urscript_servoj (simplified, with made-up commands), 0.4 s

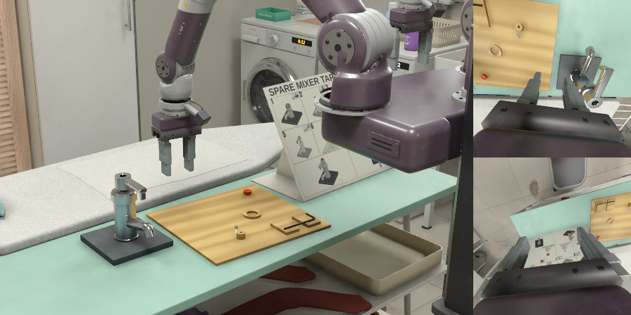R joints 9 0 17 131 0 31 -9, 309 -230 1220, 0 0 -100, 0 100 0, 94. L joints 16 40 35 79 -1 25 -20, 457 306 1034, 0 1 -100, 7 100 1, 44. Torso joints 935. Base. Camera -834 1079 1621, 76 -55 -35, -58 -81 0
right: servoj([0.1621, 0.0080, 0.2995, 2.2944, -0.0029, 0.5431, -0.1596])
right: rq_move(0)
left: servoj([0.2844, 0.6980, 0.6140, 1.3851, -0.0123, 0.4433, -0.3472])
left: rq_move(136)
set_torso([0.935])
set_base([0.000, 0.000, 0.0000])

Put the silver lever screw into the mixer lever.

right: servoj([0.1632, 0.0080, 0.2996, 2.2943, -0.0009, 0.5425, -0.1625])
left: servoj([0.1147, 0.7297, 0.7371, 1.4534, 0.0010, 0.2192, -0.2885])
set_base([0.000, 0.000, 0.0002])
